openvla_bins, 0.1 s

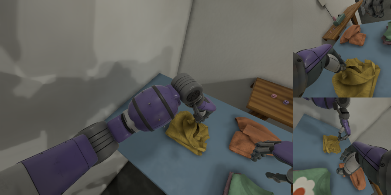R 331 194 366, -3 60 80, -34 -75 56, 31, tips 15 24 124, 21 70 125, 4 70 125, -12 70 121. L 212 91 529, -2 67 74, -95 22 -23, 0, tips 15 -43 124, 21 -50 125, 4 -50 126, -12 -47 122. Base. Head 8 48. Camera 544, 0 -67 -74

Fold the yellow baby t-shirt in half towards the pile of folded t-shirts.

128 128 128 128 128 128 82 128 128 128 128 128 128 128 128 128 128 128 128 133 128 127 127 130 134 0 128 128 128 128 128 128 128 128 128 128 128 128 128 128 128 128 128
